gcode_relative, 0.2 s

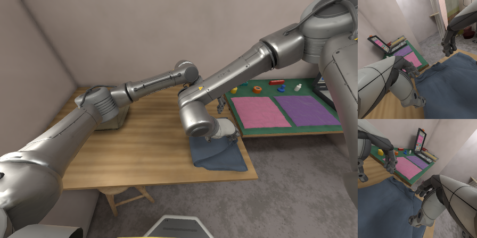R 463 -142 897, 17 -7 -98, 30 -95 12, 65, tips 12 11 134, 24 91 135, 7 92 135, -11 91 132. L 614 -128 897, -13 -13 -98, -3 99 -12, 64, tips 12 -11 134, 25 -91 136, 7 -91 135, -11 -92 131. Base. Head 3 48. Camera 136 3 1358, 67 3 -74, 5 -100 0

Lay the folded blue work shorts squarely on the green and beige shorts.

T1 G91 G1 X-8.3 Y18.9 Z-1.3 A0.1 B0.2 C-2.2 S64.9
T2 G91 G1 X-1.6 Y19.8 Z-1.3 A0.1 B-0.4 C0.9 S64.4
